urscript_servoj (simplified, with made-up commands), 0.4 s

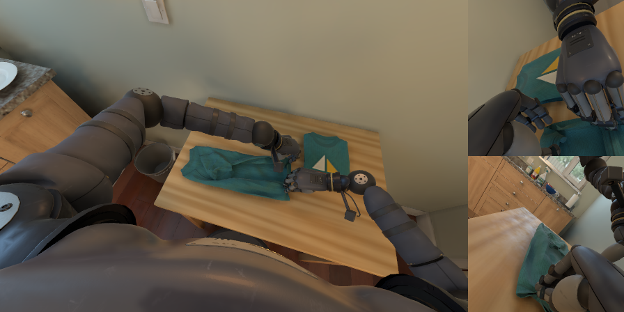R joints 5 45 -30 102 102 -60 -82, 364 -135 806, 0 41 -91, 0 91 41, 0, tips 15 44 124, 22 50 125, 4 51 127, -12 47 122, -28 49 109. L joints 69 16 -101 94 47 -38 31, 462 -107 841, 3 -6 -100, -44 90 -6, 30, tips 15 -24 124, 21 -69 125, 4 -70 125, -12 -69 122, -27 -72 110. Torso joints 738. Camera 114 15 1432, 48 11 -87, 22 -98 0
right: servoj([0.0831, 0.7780, -0.5279, 1.7720, 1.7727, -1.0526, -1.4291])
right: rq_move(255)
right: set_thumb([0.015, 0.044, 0.124])
right: set_index([0.022, 0.050, 0.125])
right: set_middle([0.004, 0.051, 0.127])
right: set_ring([-0.012, 0.047, 0.122])
right: set_little([-0.028, 0.049, 0.109])
left: servoj([1.1972, 0.2808, -1.7704, 1.6411, 0.8172, -0.6597, 0.5439])
left: rq_move(175)
left: set_thumb([0.015, -0.024, 0.124])
left: set_index([0.021, -0.069, 0.125])
left: set_middle([0.004, -0.070, 0.125])
left: set_ring([-0.012, -0.069, 0.122])
left: set_little([-0.027, -0.072, 0.110])
set_torso([0.738])

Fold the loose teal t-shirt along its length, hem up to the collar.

right: set_thumb([0.021, 0.083, 0.100])
right: set_index([0.018, 0.026, 0.113])
right: set_middle([0.005, 0.035, 0.118])
right: set_ring([-0.012, 0.048, 0.122])
left: servoj([1.1246, 0.2734, -1.7618, 1.5991, 0.7248, -0.6409, 0.5837])
left: rq_move(174)
left: set_ring([-0.012, -0.070, 0.122])
